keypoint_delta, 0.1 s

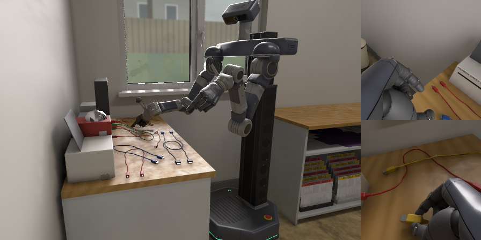R -297 395 1485, -73 68 7, 9 0 100, 2, tips 15 35 124, 16 59 126, 6 45 63, -10 42 56, -22 42 51. L 38 180 954, -72 68 14, 20 1 98, 19, tips 15 -23 124, 15 -71 125, 6 -43 74, -10 -40 66, -22 -39 59. Base. Camera 1175, 0 23 97, 100 0 0

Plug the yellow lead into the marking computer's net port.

R491506502502500503501500494t503528487i505470485m500500500r500500500l501499501 L500500500501500505499500497t500500500i500500500m500500500r500500500l501499499 B500500500
